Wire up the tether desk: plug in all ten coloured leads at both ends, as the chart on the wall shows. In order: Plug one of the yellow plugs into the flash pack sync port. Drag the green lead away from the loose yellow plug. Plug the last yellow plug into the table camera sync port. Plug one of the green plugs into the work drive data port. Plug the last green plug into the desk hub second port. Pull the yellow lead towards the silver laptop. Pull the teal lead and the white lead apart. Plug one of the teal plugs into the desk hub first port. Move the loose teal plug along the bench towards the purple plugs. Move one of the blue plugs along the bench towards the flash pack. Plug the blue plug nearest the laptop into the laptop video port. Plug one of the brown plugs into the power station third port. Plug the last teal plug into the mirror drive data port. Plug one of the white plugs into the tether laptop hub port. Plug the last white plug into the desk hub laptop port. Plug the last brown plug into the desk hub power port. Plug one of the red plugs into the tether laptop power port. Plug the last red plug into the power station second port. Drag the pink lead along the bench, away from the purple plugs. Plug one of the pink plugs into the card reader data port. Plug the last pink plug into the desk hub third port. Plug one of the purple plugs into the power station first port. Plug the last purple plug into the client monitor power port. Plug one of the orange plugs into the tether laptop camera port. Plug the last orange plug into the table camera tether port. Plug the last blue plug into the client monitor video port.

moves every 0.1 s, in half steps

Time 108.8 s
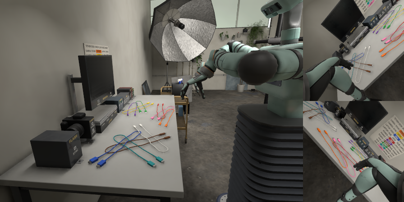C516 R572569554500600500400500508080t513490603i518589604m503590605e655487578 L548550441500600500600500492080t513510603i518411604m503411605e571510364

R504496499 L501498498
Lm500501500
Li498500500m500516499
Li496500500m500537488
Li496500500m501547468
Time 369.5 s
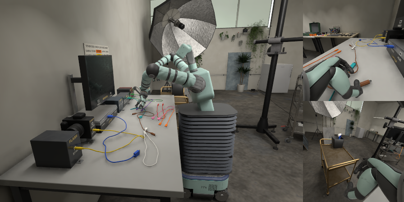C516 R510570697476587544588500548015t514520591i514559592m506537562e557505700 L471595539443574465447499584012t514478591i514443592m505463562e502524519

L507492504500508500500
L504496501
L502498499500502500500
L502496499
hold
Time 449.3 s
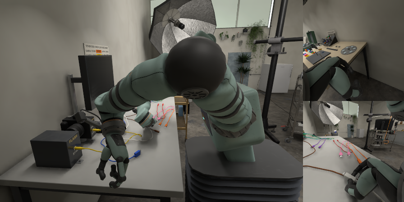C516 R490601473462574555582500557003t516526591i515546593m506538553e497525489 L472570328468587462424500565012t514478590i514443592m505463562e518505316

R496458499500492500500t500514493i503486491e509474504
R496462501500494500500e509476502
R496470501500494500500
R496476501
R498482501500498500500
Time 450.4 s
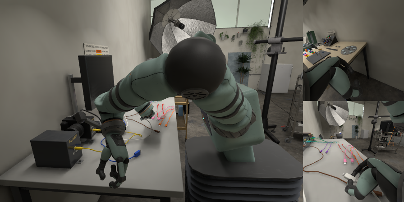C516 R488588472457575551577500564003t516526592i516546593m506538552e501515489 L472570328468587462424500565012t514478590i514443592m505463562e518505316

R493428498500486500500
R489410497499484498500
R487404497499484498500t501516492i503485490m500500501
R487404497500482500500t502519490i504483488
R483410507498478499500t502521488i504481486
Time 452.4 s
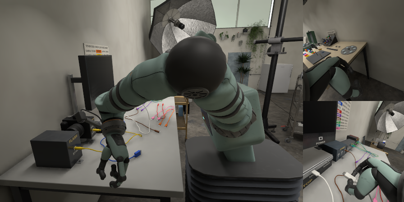C516 R469573505450587505509499600003t516526592i516546593m506538551e532502528 L472570328468587462424500565012t514478590i514443592m505463562e518505316

Rt500514492i503486490m500501500
Rm500500501
R502496499
R501496498
hold
hold
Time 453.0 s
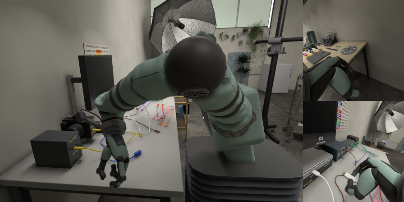C516 R469573505450587505509499600003t516526591i516546593m506539552e532502528 L472570328468587462424500565012t514478590i514443592m505463562e518505316

hold
hold
B500494500
B500484500
B500474500
B500465500
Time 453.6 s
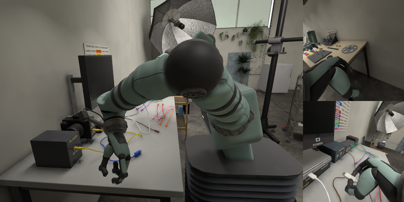C516 R469572510450587506509499600003t516526591i516546593m506539552e532502535 L473571334468587462424500565012t514478590i514443592m505463562e518505323

B499456500
B499448500
B500442500
B500439500
B499436500
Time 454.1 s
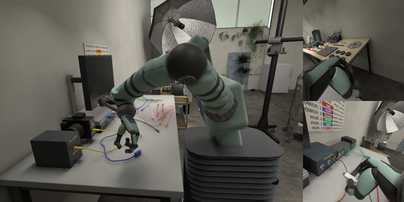C516 R472573541450587505509499600003t516526591i516546593m506539552e535502564 L476570364468587462424500565012t514478590i514443592m505463562e521505352

B499434500
B500435500
B500438500
B500442500
B500447501
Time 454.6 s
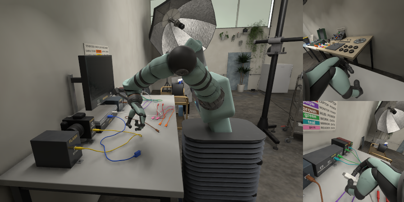C516 R476573576450587505509500600003t516526591i516546593m506539552e539502599 L480570399468587462424500565012t514478590i514443592m505463562e525505386

B499454501
B499463500
B500473499
B500482500
hold
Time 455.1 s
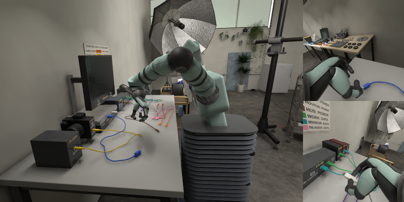C516 R478573595450587505509500600003t516526591i516546593m506539552e541502617 L482570418468586462424500565012t514478590i514443592m505463562e527505405

hold
hold
hold
hold
hold
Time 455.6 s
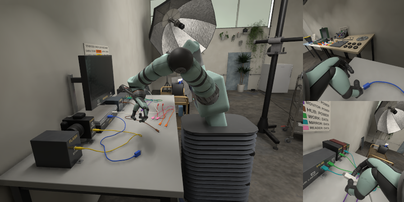C516 R478573594450587505509499600003t516526591i516546593m506539552e541502617 L482570417468587462424500565012t514478590i514443592m505463562e527505405

hold
hold
R485510500
R466528503
R446544506502500499500t501515493i503485490m500499501
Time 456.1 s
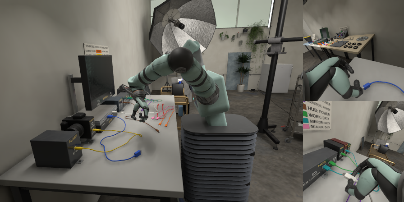C516 R474576594450587505509499600003t516526591i516546593m506539552e537504616 L482570417468587462424500565012t514478590i514443592m505463562e527505405

R432556508t502518491i504483487
R427562507502500501500t502520489i504481485
R429558507502500501500t503522487i505479483
R443544505502500501500t503524485i506478481
R464530504t503526483i506476478
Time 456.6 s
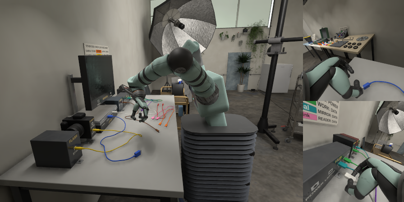C516 R455592596452587508510497599002t516526591i515546593m506538553e522515609 L482570417468587462424500565012t514478590i514443592m505463562e527505405

R480516503
R490506503
R496500501t502522486i506479482m500500499
R500500500t501518490i504482486m500501498
Rt500514493i503485490
